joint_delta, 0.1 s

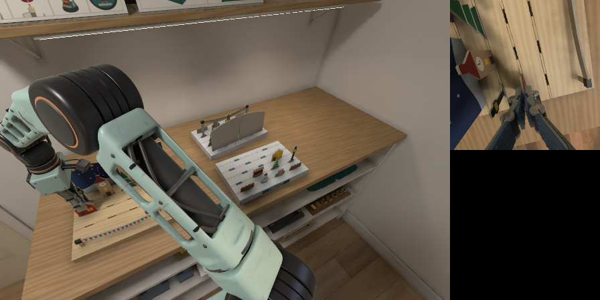R joints -31 44 8 76 -6 60 -50, 514 345 76, 0 0 -100, -100 1 0, 2. Torso joints 344. Base. Head -27 43. Camera -6 97 636, 66 -33 -68, -45 -89 0

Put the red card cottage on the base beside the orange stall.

R500498500499500503500498 E501500
